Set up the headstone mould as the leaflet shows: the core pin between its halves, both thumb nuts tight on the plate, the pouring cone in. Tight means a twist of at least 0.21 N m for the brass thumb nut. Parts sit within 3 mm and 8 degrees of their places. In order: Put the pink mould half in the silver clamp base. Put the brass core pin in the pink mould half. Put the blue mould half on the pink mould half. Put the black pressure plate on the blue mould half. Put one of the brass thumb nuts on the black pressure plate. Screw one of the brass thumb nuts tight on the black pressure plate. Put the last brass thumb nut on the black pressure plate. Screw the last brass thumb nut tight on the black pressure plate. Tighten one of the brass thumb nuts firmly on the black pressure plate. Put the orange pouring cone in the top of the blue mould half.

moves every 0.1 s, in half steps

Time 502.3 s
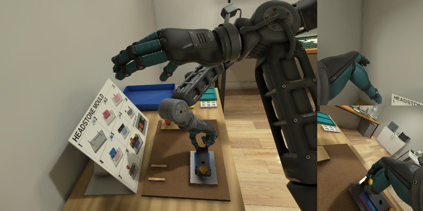C532 R523635385500600500596501529023t515527625i524564626m507566625r490541566e564557428 L487535337422557526560557556096t515512623i521394624m504394625r487393622e555584272

Rt500499500m500495500
Ri499499499m500495500
Rt500506499i500496499m500499499
Rt501512497i499494498m500498498r500500498
Rt501515497i499493498m499497498r500500497
R500502500500514500500t500511497e499496502
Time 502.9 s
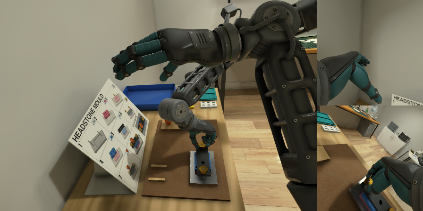C532 R523635385500600500596500529020t515528624i524563626m506564625r490541564e564557428 L487535337422557526560557556096t515512623i521394624m504394625r487393622e555584272

R500500500500536500500r500500497
R500500500500562500500r500500497
R501502498500586500500m500495498
R500500497498598499500t502510497r500501497
R498500499497600500500e545510549
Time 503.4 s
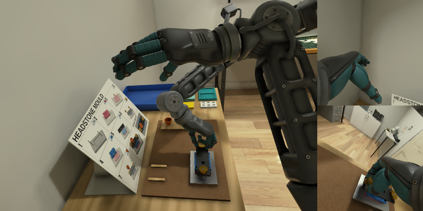C532 R524635385500600501597500478020t514528624i524562626m506564625r490541560e570560433 L487535337422557527560557556096t515512623i521394624m504394625r487393622e555583272

R498500499499600502500t503511497r500501497
R498500499500600500500
R497500500500600500500t502512497i499493498r500501498
R499500502499600502500e571494555
R499500502499600502500t501510498i499494498m500496499r500501499
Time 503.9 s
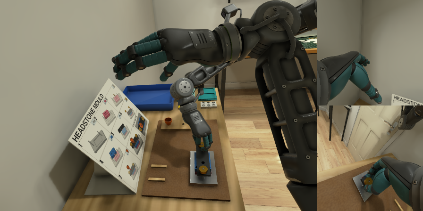C532 R524636385500600501532501405020t515528624i524562626m506564625r490543556e586561448 L487535337422557527561557556096t515512623i521394624m504394625r487393622e555584272

R497500503499600502500t501511497i498493498
R499500502499594502500t502512497m500494498
R499500502499586502500t502513497i498492498
R499500502499580502500
R499500502499576502500t501513497e549518507
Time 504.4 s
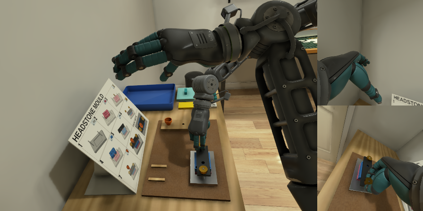C532 R524636385500600501458501409020t515529624i524563626m506564625r490543556e602557457 L487535337422557527561557556096t515512623i521394624m504394625r487393622e555583272

R498500499499576502500e560550491
R500500500500580500500e564570473
R499500502500584500500
R499500502500588500500e543570455
R499500502502594501500
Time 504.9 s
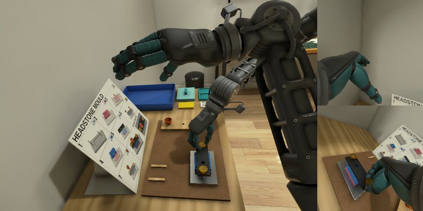C532 R524635385501600499405500469019t514528624i524562626m506564625r490543556e616573451 L487535337422557526561557556096t515512623i521394624m504394625r487393622e555584272

R500502500502600501500
R500500500502602501500
R500500503501598498500e492568407
R502500501501584498500
R502500501503566500500
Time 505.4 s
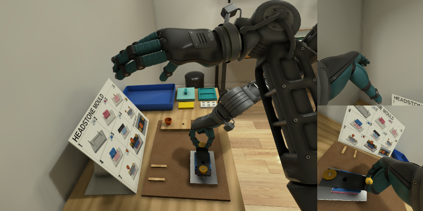C532 R524635385500600499415501553020t515528624i524562626m506564625r490543556e618592429 L487535337422557526560557556096t515512623i521394624m504394625r487393622e555583272

R502500501503538500500
hold
hold
R500500500500494500500t501509498i499494498m500495498
R500500500500488500500t500503500i500498500m500499500
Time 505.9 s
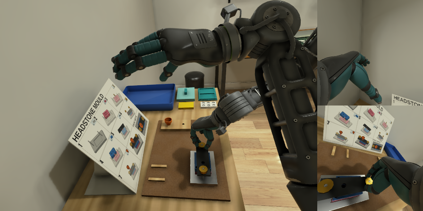C532 R524635385500600500425500566020t515528624i524562626m506564625r490543556e616595423 L487535337422557526560557556096t515512623i521394624m504394625r487393622e555584272

R500500500500474500500t500499500i500501500m500501500
R500500500500456500500t500497500i500504500m500504500
R500500500501430498500t499495500i500507500m500506500e512456576
R502500501501410498500i500507500r500498505
R499498502500400500500t500499500i500504500m500502500r500499505
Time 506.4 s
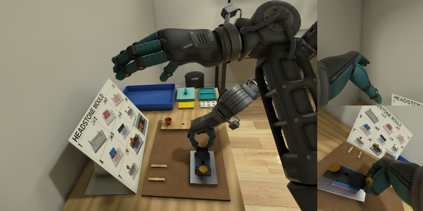C532 R524635385501600501403500522031t515523625i524569626m506570626r490543557e619586438 L487535337422557527560557556096t515512623i521394624m504394625r487393622e555584272

R501500498497398500500i499500500r500499505
R500500500497402500500i499499500r500499505
R499498502498410499500r500499505
R497498500497414500500i500500499r500499504e454432542
R497498497497416500500e439428535
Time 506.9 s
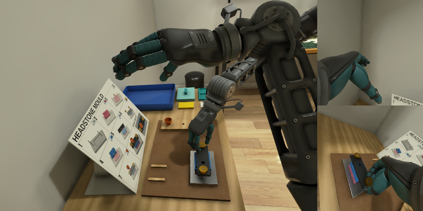C532 R524636385500600501415501447031t515524625i523570626m506570625r490541565e612567454 L487535337422557526560557556096t515512623i521394624m504394625r487393622e555584272

R497498503498418499500e434436523
R496498505498420499500
R497500500498420499500
R501500496498414499500
R500498497498406499500
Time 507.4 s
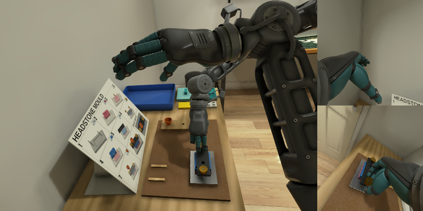C532 R524636386500600501483501401031t515524625i523570625m506570625r490540566e597561454 L487535337422557526560557556096t515512623i521394624m504394625r487393622e555584272

R498498499500400500500
R498500499500398500500e422506450
R498500499500398500500
R498500499501398498500
R501500498503396500500e426486442
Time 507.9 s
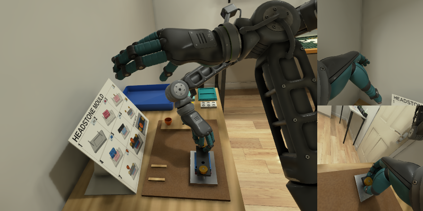C532 R523636385500600499569500427031t515524625i523570625m506570625r490540566e579562441 L487535337422557526560557556096t515512623i521394624m504394625r487393622e555584272

R501500498503396500500
R499500502503398500500
R500502500503398500500e454482456
R500500500503410500500
R499500502503430500500
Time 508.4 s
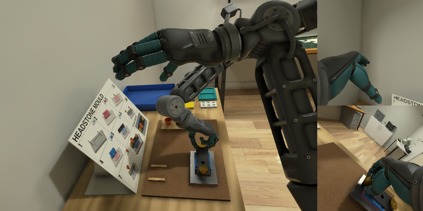C532 R524635385500600499599500510031t515524625i523570625m506570625r490540566e565558429 L487535337422557526560557556096t515512623i521394624m504394625r487393622e555583272

R500500503502456501500
hold
hold
hold
hold
Rt500506500i500496500m500495500
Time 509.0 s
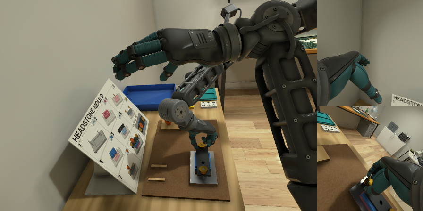C532 R524635385500600500596500529031t515524625i523570625m506570625r490540566e564557428 L487535337422557526560557556096t515512623i521394624m504394625r487393622e555583272

hold
Rt500506500i500496500m500495500
Rt500500499i500496500m500494499
Ri500496500m500494500
Ri500495500m500500499
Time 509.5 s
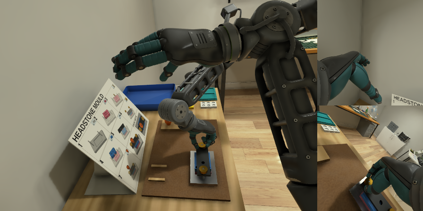C532 R524635385500600500596500529023t515526625i524564625m506563626r490540566e564557428 L487535337422557526560557556096t515512623i521394624m504394625r487393622e555583272

R498500499500512500500t500503500i500501500m500499500
R498500499500534500500t501509499i500499500m500497499r500500499
R500500500500560500500t501511498i499497499m500494498r500500497
R499502502500582500500i499495499
R499502502500596500500t501511497i499494498m499493497r500500497e533508538
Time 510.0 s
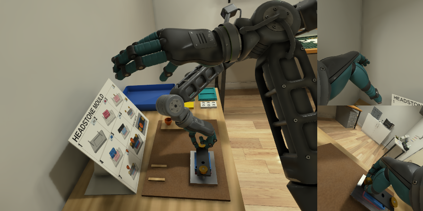C532 R524636385500600500599500489021t515528624i524564626m507563626r490540564e568560431 L487535337422557526560557556096t515512623i521394624m504394625r487393622e555583272

R499500502500600500500t502512497i499493498m499492497r500500497
R499500502499600502500t502513497
R499500502499602502500t502514497i499493498m500492497r500500497
R500500503499602502500
R500500503497602500500r500501497e573496556
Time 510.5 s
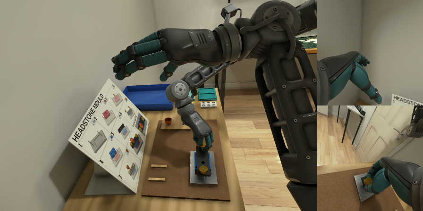C532 R523636385500600501551501414020t514528625i524563625m506563625r490540559e582562445 L487535337422557527561557556096t515512623i521394624m504394625r487393622e555584272

R500500503499600502500
R500500503500600500500
R500500503499596502500r500501498
R500500503499588502500
R502500501499580502500
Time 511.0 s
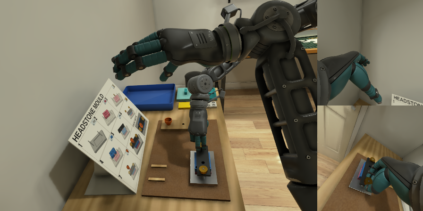C532 R523636385501600501473501404019t515529625i524564625m506563626r490542556e599558456 L487535337422557527561557556096t515512623i521394624m504394625r487393622e555583272

R503500500499576502500e551514511
R501500498499576502500e560546493
R503500497499578502500e567568476
R501500498502584501500e559570464
R501500498502588501500
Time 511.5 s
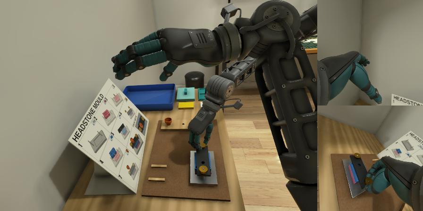C532 R523636385501600500412501453020t514528625i524563625m506563626r490542556e614570453 L487535337422557527561557556096t515512623i521394624m504394625r487393622e555584272

R501500498502594501500
R501500498502598501500t503513496r500501500
R501500498502600501500
R501500498502600501500
R500500497502588501500
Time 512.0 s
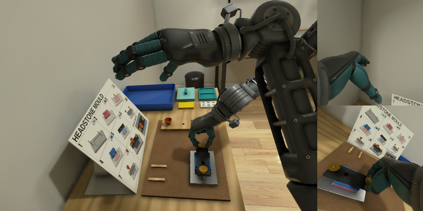C532 R524636386500600499408501538019t515528624i524563625m506562625r490543556e619589433 L487535337422557526560557556096t515512623i521394624m504394625r487393622e555584272

R500500497502570501500
R500500497503540500500
hold
R500500497501502498500
R500500497500500500500
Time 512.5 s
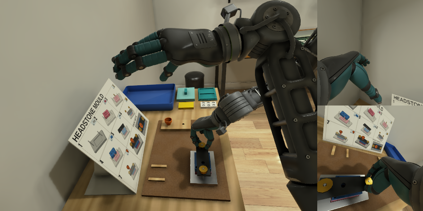C532 R524636386500600500425500567019t515528624i524563625m506562625r490543556e617595422 L487535337422557526560557556096t515512623i521394624m504394625r487393622e555584272

hold
Rt502510497i499494498m500495498
R500500497500496500500t501503499i500498499m500498499
R500498497500490500500t500499500i500501500m500501500
R500498497500474500500t500497500i500503500m500503500
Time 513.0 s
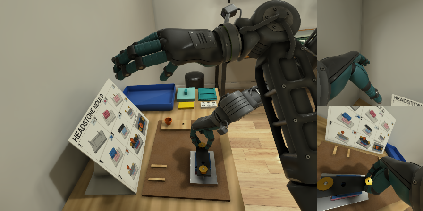C532 R524635385500600500422500562022t515527624i524565625m506564626r490543556e617595423 L487535337422557526560557556096t515512623i521394624m504394625r487393622e555584272

R498500499500456500500t500495500i500505500m500505500e507474550
R500500500500432500500
R500500503500410500500t500499500
R500498503500400500500m500502500r500499502
R500498503500398500500m500502500r500499505
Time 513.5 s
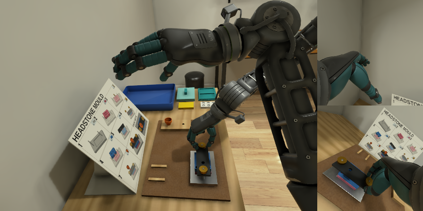C532 R524636385500600501400500494031t515523624i524569625m506569626r490542557e619582442 L487535337422557527560557556096t515512623i521394624m504394625r487393622e555584272

R499498502498404499500r500497506
R497498503498412499500r500498506
R496498502497416500500r500499505e454432542
R497500500497416500500e439428535
R496500505500418500500r500500502e434436523
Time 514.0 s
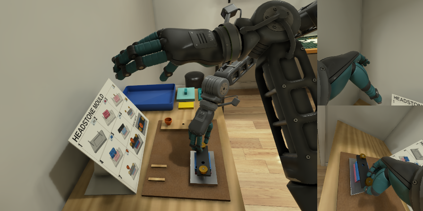C532 R524636385500600501436500423031t515523624i524569625m506570626r490540565e609564456 L487535337422557526560557556096t515512623i521394624m504394625r487393622e555584272

R496498505500420500500
R499498502498420499500
R500500497498416499500
R498500499500406500500
R498500499501400498500
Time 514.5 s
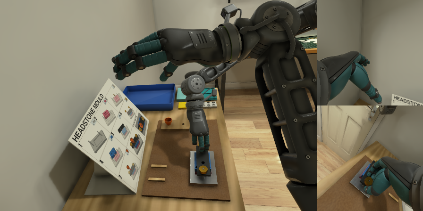C532 R523636386499600500510500400031t515523624i524569625m506570626r490540566e594562452 L487535337422557526560557556096t515512623i521394624m504394625r487393622e555584272

R500500497501398498500e420506449
R500500497501396498500
R500500500501396498500
R500500500503396500500e427486444
R500500500503398500500
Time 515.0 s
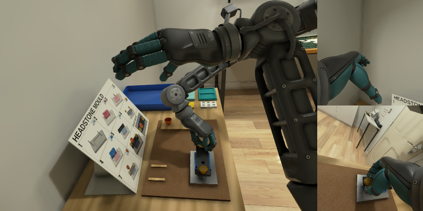C532 R524636385499600499587500450031t515523624i524569625m506570626r490540566e575562438 L487535337422557526560557556096t515512623i521394624m504394625r487393622e555583272

R499498502503398500500
R500500500503396500500e454484456
R500500500503408500500
R499500502503430500500
R500500500503458500500
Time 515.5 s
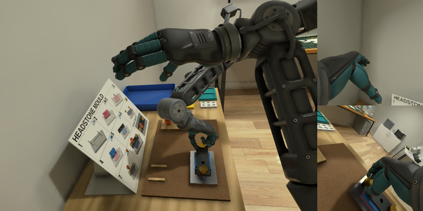C532 R524636385501600499597500525031t515523624i524569625m506570626r490540566e565558428 L487535337422557526560557556096t515512623i521394624m504394625r487393622e555584272

R500500500502482501500
hold
hold
hold
Rt500505500i500495500m500494500
hold
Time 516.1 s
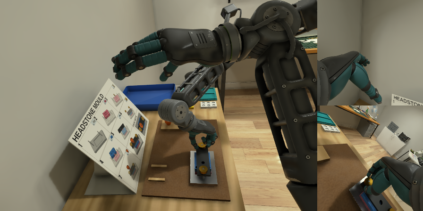C532 R524636385500600500596500529026t515526624i524567625m506567626r490540566e564558428 L487535337422557526560557556096t515512623i521394624m504394625r487393622e555584272

Ri500495500m500494500
Rt500504500i500495500m500494500
R500500500500512500500t500502499i499498499m500498499
R500500500500534500500t500507498i499497499m500497498r500500499
R499502502500560500500t501512497i499495498m500495497r500500497
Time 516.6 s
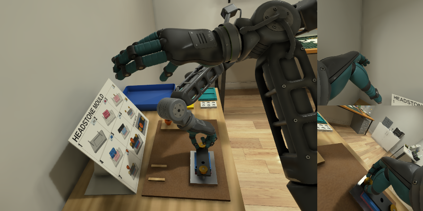C532 R524636385500600500599500513021t514528624i524564625m506563625r490540565e565558428 L487535337422557526560557556096t515512623i521394624m504394625r487393622e555584272

R499500502500584500500t502513497e525508529
R499500502500596500500i499494498m500494498r500500497
R499500502500600500500r500500497
R500500503499602502500i499493498m499494498
R500500503499602502500t503512497r500501497e563504559
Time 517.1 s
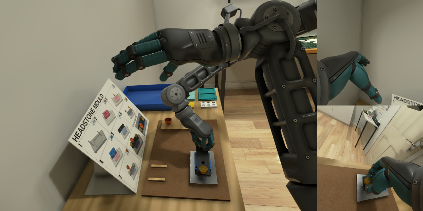C532 R523636385500600501573501431019t514529624i524564625m506563625r490540560e575562438 L487535337422557527561557556096t515512623i521394624m504394625r487393622e555584272

R500500503499600502500
R500500503497600500500
R500500503497602500500r500501498
R500500503500602500500
R500498503500596500500e563478543
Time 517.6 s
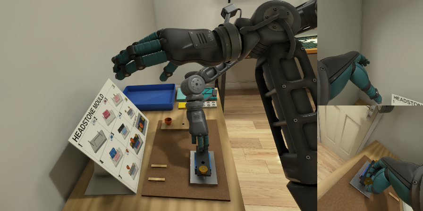C532 R523636385501600501489501401019t514529624i524564625m506562625r490542557e594561452 L487535337422557527561557556096t515512623i521394624m504394625r487393622e555584272

R502498501499588502500t504512497r500501498
R502500501499582502500e550492524
R503500500499580502500e556520508
R503498497499578502500e565546492
R503498497500578503500e566566475
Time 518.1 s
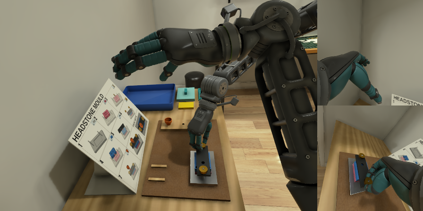C532 R523636386501600500424501435019t515529624i524564625m506562625r490543555e608563456 L487535337422557527561557556096t515512623i521394624m504394625r487393622e555584272

R503500497502584501500
R503500497502588501500e547572453
R503500497500594503500
R503500497500600503500
R501500496502602501500
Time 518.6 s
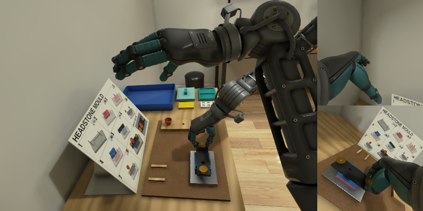C532 R524636386500600499401500514019t515529624i524564625m506562625r490543555e620582442 L487535337422557526561557556096t515512623i521394624m504394625r487393622e555584272

R500500497500598500500e493572403
R500498497500586500500
R500498497502568501500
R500498497503538500500
R500498497503514500500
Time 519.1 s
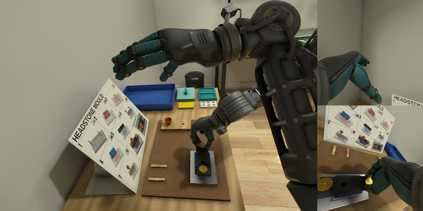C532 R524636386500600500425501566019t515529624i524564625m506562625r490543555e617595423 L487535337422557526560557556096t515512623i521394624m504394625r487393622e555584272

hold
hold
R497498497500496500500t501508498i499495499m500497499
R497498497500488500500t500502500i500498500m500499500
R498498499500474500500t500499500i500501500m500501500
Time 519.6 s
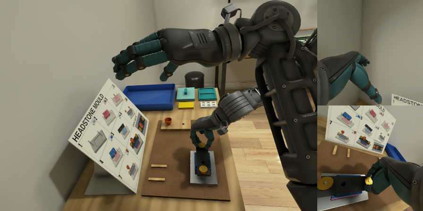C532 R524636385500600500422500562020t515528624i524565626m506563625r490543555e617595423 L487535337422557526560557556096t515512623i521394624m504394625r487393622e555584272

R500500497500456500500t500497500i500503500m500503500e510474550
R498500499500432500500t500496500i500505500m500504500
R500500500500410500500
R502498501498400499500t500499500i500501500m500502500
R500498503498398499500m500503500r500499504e486416591
